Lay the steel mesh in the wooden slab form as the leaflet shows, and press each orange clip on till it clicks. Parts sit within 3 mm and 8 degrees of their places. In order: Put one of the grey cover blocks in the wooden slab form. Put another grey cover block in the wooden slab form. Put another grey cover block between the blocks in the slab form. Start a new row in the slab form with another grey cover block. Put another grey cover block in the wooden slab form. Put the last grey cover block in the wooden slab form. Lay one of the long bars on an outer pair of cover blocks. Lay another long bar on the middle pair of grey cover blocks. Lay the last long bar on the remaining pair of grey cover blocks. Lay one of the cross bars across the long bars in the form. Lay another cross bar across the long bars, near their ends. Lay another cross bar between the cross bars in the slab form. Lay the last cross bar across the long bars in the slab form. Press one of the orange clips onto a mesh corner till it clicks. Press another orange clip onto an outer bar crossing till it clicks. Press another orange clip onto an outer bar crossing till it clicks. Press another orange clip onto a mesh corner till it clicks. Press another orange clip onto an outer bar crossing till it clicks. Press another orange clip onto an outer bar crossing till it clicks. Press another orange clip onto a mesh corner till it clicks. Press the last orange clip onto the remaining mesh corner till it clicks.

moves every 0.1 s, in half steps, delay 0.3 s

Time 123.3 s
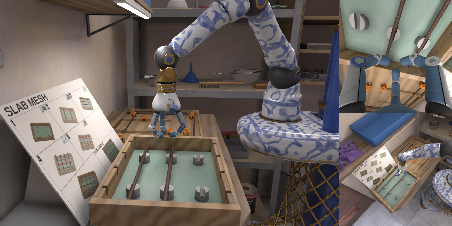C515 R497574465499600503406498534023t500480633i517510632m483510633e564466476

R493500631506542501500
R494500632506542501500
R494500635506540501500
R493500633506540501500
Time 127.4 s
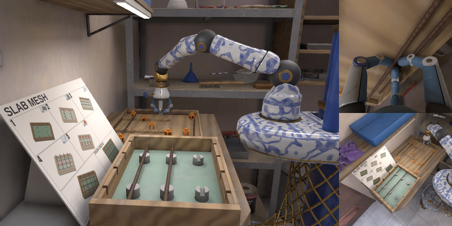C515 R492593598501600503505497600014t500483633i512506633m488506633e539499539

Ri496498500m505498500
Ri496498500m505498500
R499504498i495498500m505498500
Rt500508495i492496493m508496493
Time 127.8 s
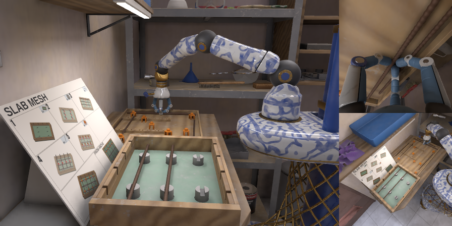C515 R492593598501600503505497600008t500482633i508504633m492504633e539499540

Rt500506497i496498496m504499496
Rt500506498i495498496m505498496
hold
R500500500
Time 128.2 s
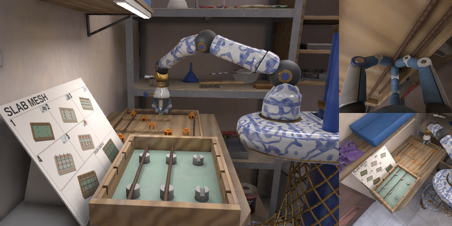C515 R492594598500600503505497600005t500483632i506503632m494503633e539499540

R500482500
R501458494
R503424477
R507402454500498500500
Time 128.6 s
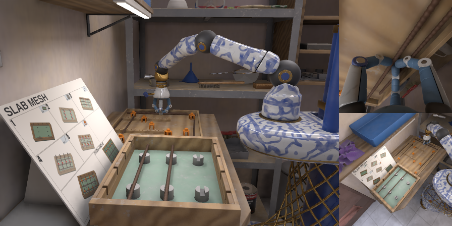C515 R492593598501600502505498600005t500484633i506505633m493504633e540498539

R512410420499492498500e518422430
R517434394500484496500
R519464371499466494500
R522484364496450490500t500505497i495496495m506496495
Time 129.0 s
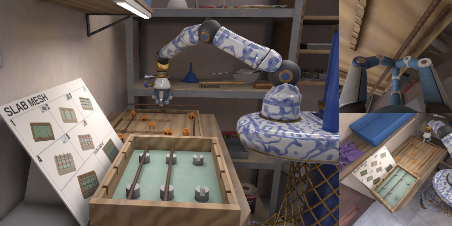C515 R493576589500600502503498600005t500484633i506505633m493504633e543485531

R522496360495440489500i494495495m507496494
R522498360495436489500t500507496i493495494m508495493
R523498357494434490500i492494494
R524498359493436488500i492494493m509494493
